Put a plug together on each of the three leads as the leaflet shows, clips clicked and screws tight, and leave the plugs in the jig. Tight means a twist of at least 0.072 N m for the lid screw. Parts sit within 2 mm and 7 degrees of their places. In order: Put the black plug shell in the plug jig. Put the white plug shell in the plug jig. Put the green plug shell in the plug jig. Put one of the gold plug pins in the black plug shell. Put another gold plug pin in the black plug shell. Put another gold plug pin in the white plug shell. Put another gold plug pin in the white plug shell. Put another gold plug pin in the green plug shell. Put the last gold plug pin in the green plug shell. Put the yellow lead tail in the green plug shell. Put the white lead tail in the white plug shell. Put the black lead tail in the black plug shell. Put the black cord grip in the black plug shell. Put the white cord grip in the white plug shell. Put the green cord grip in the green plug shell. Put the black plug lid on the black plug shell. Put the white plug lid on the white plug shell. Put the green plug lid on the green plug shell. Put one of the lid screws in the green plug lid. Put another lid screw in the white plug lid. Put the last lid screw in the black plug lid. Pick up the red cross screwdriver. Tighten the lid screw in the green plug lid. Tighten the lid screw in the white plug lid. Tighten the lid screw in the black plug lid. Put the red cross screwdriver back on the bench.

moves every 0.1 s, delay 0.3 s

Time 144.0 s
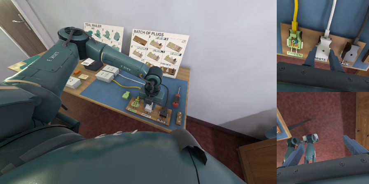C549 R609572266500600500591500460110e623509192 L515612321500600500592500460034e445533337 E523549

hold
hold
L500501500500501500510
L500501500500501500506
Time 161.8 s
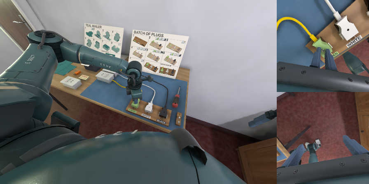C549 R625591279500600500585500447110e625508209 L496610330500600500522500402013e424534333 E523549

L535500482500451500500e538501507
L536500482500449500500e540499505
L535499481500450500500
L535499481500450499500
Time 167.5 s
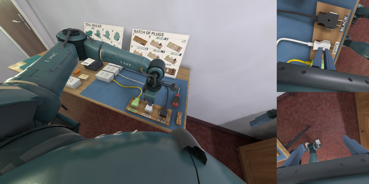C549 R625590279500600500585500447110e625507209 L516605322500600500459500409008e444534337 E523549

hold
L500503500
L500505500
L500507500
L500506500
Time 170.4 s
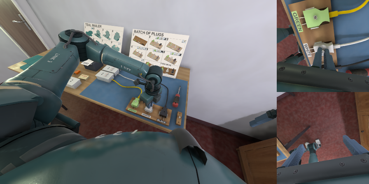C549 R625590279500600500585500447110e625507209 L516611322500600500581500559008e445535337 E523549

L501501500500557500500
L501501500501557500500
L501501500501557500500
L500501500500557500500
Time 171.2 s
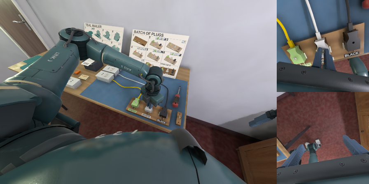C549 R625591279500600500585500447110e625508209 L516612322500600500551500414008e446533337 E523549

hold
hold
L500501500500499499510
L500501500500499499505
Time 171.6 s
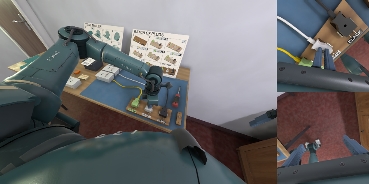C549 R625590279500600500585500447110e625507209 L516611322500600500502500400008e446532337 E523549

L500500500
L501493500
L502486499500498500500
L506486497500486500500
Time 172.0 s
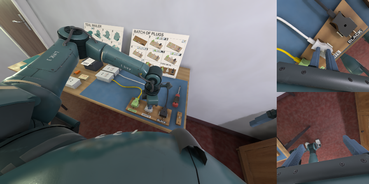C549 R625590279500600500585500447110e625507209 L516612322501600500502500400016e445532337 E523549

L512491495500471501500
L518497494500459501500
L522499492499451500503e524498499
L523500491499448500500
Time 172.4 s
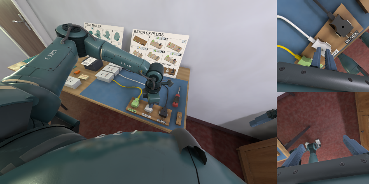C549 R625590279500600500585500447110e625507209 L517608322501600500511500401013e446530337 E523549

L523500492500447500500
L523500491500446500500
L523500491500446500500
L524500491500446500500
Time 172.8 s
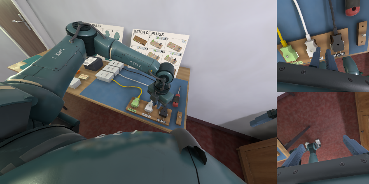C549 R625589279500600500585500447110e625507209 L525606318500600500571500429016e456529337 E523549

L524500491500446499500
L523500491500446499500
L523500491500446500500e523497493
L523500491500447500500
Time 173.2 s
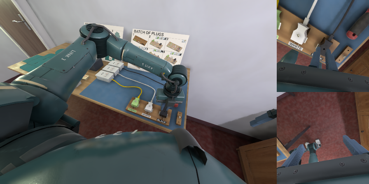C549 R625589279500600500585500447110e625507209 L535606314499600500600501501016e466530335 E523549

L522500492500449500500
L518503493500455499500
R500500500 L514506494500464499500
L509510496500479500500
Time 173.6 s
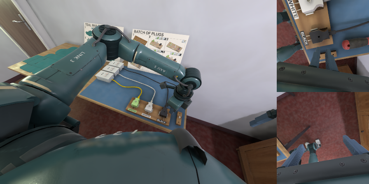C549 R625590279500600500585500447110e625507209 L545607311500600500570500572016e476530332 E523549

L505512498500492500500
L501509500
hold
hold
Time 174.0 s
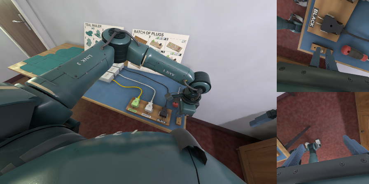C549 R625590279500600500585500447110e625507209 L551609308500600500525500597016e483532329 E523549

hold
L504501499
L508502498
L508504498
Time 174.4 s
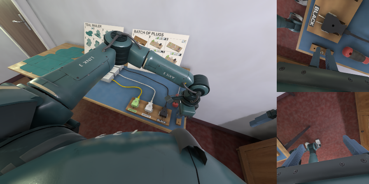C549 R625590279500600500585500447110e625507209 L552611308500600500523500597016e483533329 E523549

L506505499
L504506500
L502506500
L500506500
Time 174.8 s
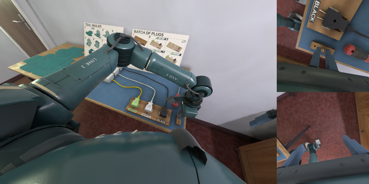C549 R625590279500600500585500447110e625507209 L554613307500600500524500597016e485534328 E523549

L500505499
hold
L500500500500500500484
hold
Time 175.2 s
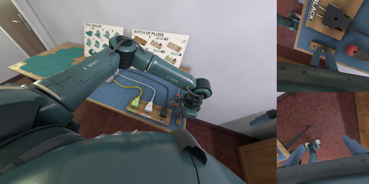C549 R625590279500600500585500447110e625507209 L555615307500600500524499597016e486536327 E523549

hold
L500500500
L500499500
L500493500
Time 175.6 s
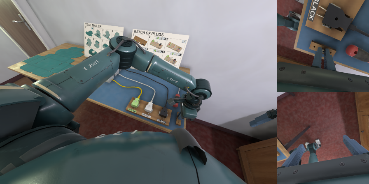C549 R625590279500600500585500447110e625507209 L555615307500600500524500597008e486536327 E523549

L500486500
L497478501500499500500
L493473503500494500500
L492479503500478500500
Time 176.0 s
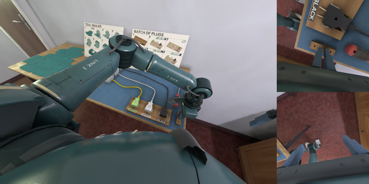C549 R625590279500600500585500447110e625507209 L555613307500600500524499597008e486536327 E523549

L492490502499461501500
L492496502499452501500e493490502
L490497504500449500500
L489498503500450500500
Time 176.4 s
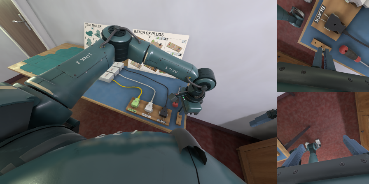C549 R625590279500600500585500447110e625507209 L553604308501600500502500600008e483530329 E523549

L489499503500450500500
L488500504499450501500
L488500504499449501500
L488500504500449500500
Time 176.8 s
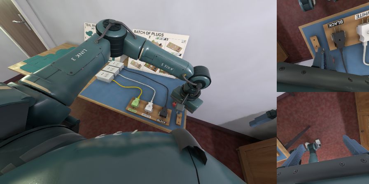C549 R625590279500600500585500447110e625508209 L548603309500600500434500575008e480527330 E523549

L488500504500449500500e491489501
L487500504500449500500
L488500504500449500500
L489501503499450500500
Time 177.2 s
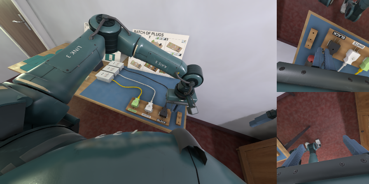C549 R625590279500600500585500447110e625508209 L543603311500600500401500510008e475524331 E523549

L489501503499451501500
L491502503500458501500
L494504502500467500500
L496508502500481500500
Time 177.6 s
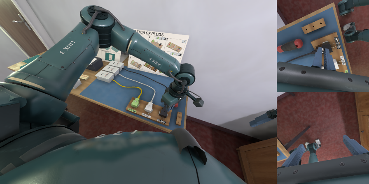C549 R625590279500600500585500447110e625507209 L538604313501600500420500440008e471520332 E523549

L496511502500493500500
L498509500
hold
L500500500
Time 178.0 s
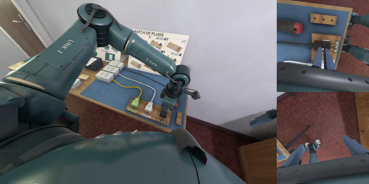C549 R625590279500600500585500447110e625507209 L535606314500600500450500414008e470519332 E523549

hold
L500500501
L500503500
L500506500
L500507500
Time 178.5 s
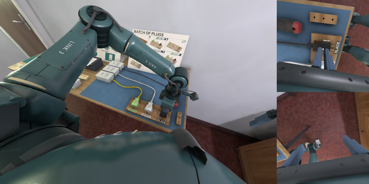C549 R625590279500600500585500447110e625507209 L535607314500600500450500414008e470520332 E523549

L500506501
L500506500
L500505500500503500500
L500504500500523500500
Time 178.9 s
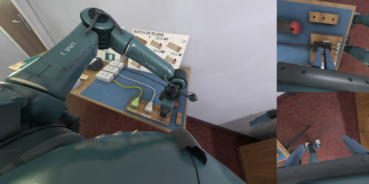C549 R625590279500600500585500447110e625507209 L535610314500600500450500414008e470521332 E523549

L500502500500544500500
L500502500500554500500e499503501
L500502500500557500500
L500502500501558500500
